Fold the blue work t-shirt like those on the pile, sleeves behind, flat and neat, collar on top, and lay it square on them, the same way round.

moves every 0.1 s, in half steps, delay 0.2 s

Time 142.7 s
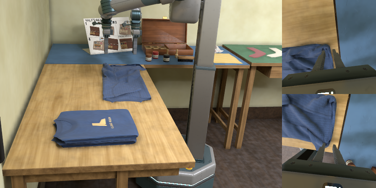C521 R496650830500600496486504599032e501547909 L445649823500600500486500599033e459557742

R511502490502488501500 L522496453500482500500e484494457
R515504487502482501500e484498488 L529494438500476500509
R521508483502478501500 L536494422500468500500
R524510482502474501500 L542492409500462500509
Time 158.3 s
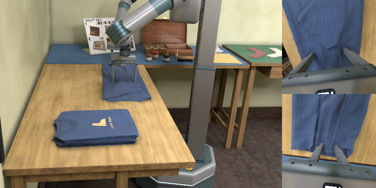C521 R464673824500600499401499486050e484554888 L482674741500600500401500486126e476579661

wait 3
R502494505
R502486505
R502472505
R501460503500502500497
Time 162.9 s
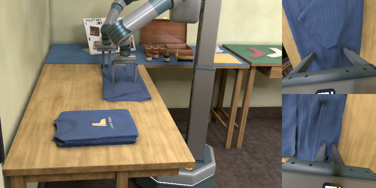C521 R447673808500600500401500486026e475555871 L482674741500600500401500486126e476579661

R496502533
R496502538
R494502541
R494502541
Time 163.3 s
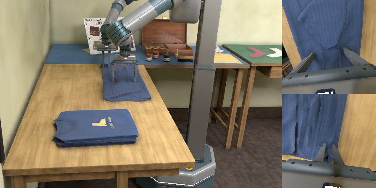C521 R447673812500600499401500486026e476555874 L482674741500600500401500486126e476579661

R494500541e507492519
R493496539e507490519
R494488537e505484518
R495480529502502501500
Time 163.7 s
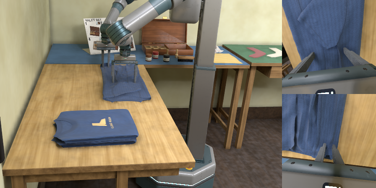C521 R445673818500600499401500486026e478554877 L482674741500600500401500487126e476579661

R500470520502504501503
R503466512500506500500
R507464508500508500500
R508464506500508500500
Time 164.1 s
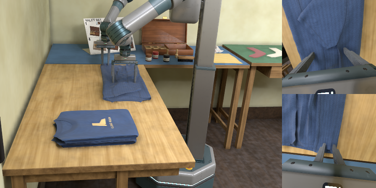C521 R445670823500600500401500488029e478551881 L482674741500600500401500487126e476579661

R509464504500508500503
R513466506500512500500
R515468505500516500500
R520470505500520500500
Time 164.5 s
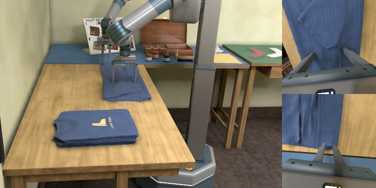C521 R446665824500600500400500492032e479548884 L482674741500600500401500486126e476579661

R523472506500522500504
R528474506500522500500
R531478505500522500500
R531480505500520500500
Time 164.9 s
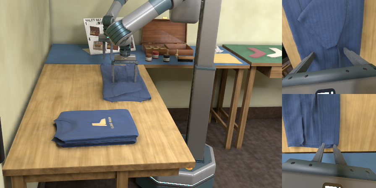C521 R449660825500600500400500503036e481545887 L482674741500600500401500486126e476579661

R531482505501518498503e508490515
R531486504501516498500e506490511
R527488504501514498500
R522492504500512500500
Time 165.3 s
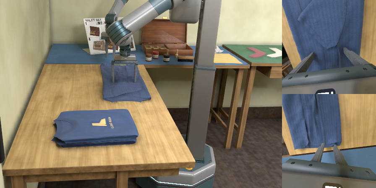C521 R453657825500600500401500514039e483544890 L482674741500600500401500486126e476579661

R519494502500508500500
R513496501
hold
hold
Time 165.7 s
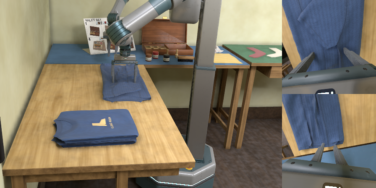C521 R457656826500600500402500520039e484543892 L482674741500600500401500486126e476579661

hold
R509498500500506500500 L503494499
R515498500500512500503 L502482501500502500500
R525498503500520500500 L502462501500504500500
R533498504500526500500 L501446503500506500496
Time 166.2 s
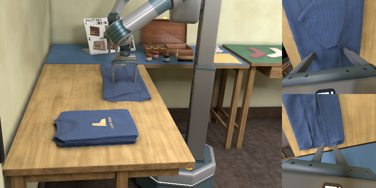C521 R458656826500600500402500522040e484543893 L482673741500600500401500486126e476579661

R545498508500534500500 L498436508500514500500
R555498510500540500500 L496434518500522500488
R561498511500542500500 L488438534500530500500
R563498512500544500500 L478442552500536500492
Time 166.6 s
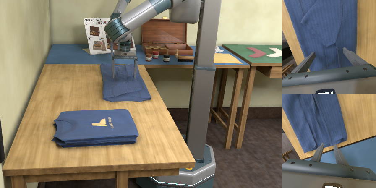C521 R463656827500600500407500537042e487544895 L481665742500600500400500491114e474576661

R564498510500544500500e527516523 L470450570500540500500
R564500510500546500500 L465458581500542500492
R558500509500544500500 L463468584499542502500
R551500508500542500500 L463478584499544502494
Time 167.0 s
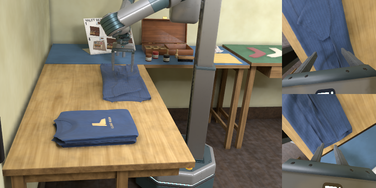C521 R473655829500600500419500558042e492547900 L477657750500600500401500511098e467570667

R544498505498538499500 L465488581500544500500
R540500505498534499503 L466494579500544500494
R535500505498530499500 L466496577500544500500
R533502504498528499500 L466498577500546500493e475478581
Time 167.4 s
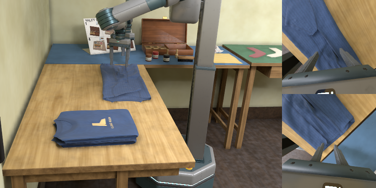C521 R480656830500600500434500575042e496550904 L471653764500600500406500535086e460566681

R531502504498528499500 L466498577502546501500
R530502503498528499500 L466498577502546501494
R528504502498528499500 L466498579502546501500
R526502501498528499500 L465498581500544500494
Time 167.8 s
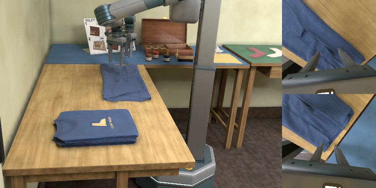C521 R485656831500600498447501585045e500552907 L465653776500600500418501558073e456563694

R523504502498528499500 L466498583500544500500
R521504503498528499500 L467498586502544501493
R517506501498528499500e512508508 L468498587502546501500
R517506501498528499500 L468498589501546503497
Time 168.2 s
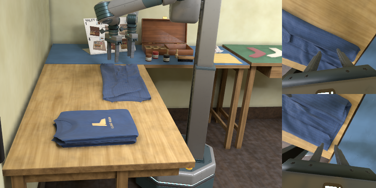C521 R489657832500600497461503592045e504555909 L459653790501600499435501576060e454561708

R515508500498524499500 L467502595499546502500
R513508500498520499500 L468506602497544501496
R509512500498516499500 L469516609496542498500
R509516500498514499500 L471528610495542497500
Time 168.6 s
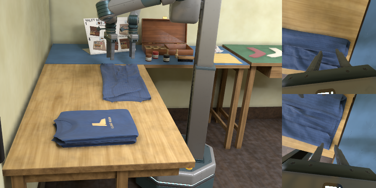C521 R492658832500600496475504597045e507557911 L454654805500600499457501590053e455560722

R506528501498514499500 L476544599496538500500
R505538498498512499500 L483558580496534500500
R504552497 L491572553497524501500e558540593
R504562497 L495578529499514502497
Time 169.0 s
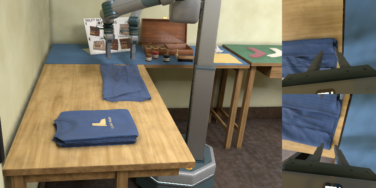C521 R493662833501600495484505599045e509559911 L449659822501600496478505598053e460562743

R504560497 L499572511
R501550498 L500558500
R501532498 L501536498502500501500
hold
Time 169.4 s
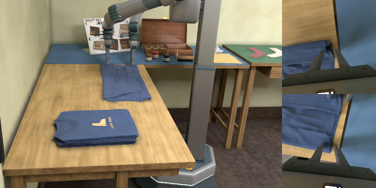C521 R493671833501600495486506599045e509564909 L447671828501600494487506599050e469569756

hold
hold
hold
hold
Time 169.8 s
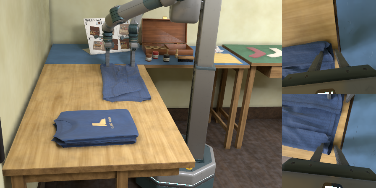C521 R493674833501600494486506599045e510566909 L447674828501600495487505599051e471571757

hold
R502504496502500501496 L502502496500500500495
R502504496502500501492 L503502495502500501491
R503506495 L503502493
R503506495502500501496 L504502491502498501495
R503506493 L502504490
